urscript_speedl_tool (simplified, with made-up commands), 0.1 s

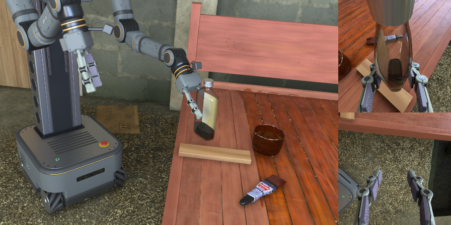R -186 356 863, 31 94 -17, -8 -15 -99, 52. L 150 493 1007, 46 58 -67, -84 4 -54, 41. Camera 686, 3 45 89, 100 -6 0

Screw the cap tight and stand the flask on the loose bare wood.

right: speedl(in_tool([0.000, 0.000, 0.000, 0.00, 0.00, 0.00]), a=5)
right: rq_move(129)
left: speedl(in_tool([-0.053, -0.128, 0.078, 0.53, 0.00, -0.49]), a=5)
left: rq_move(179)
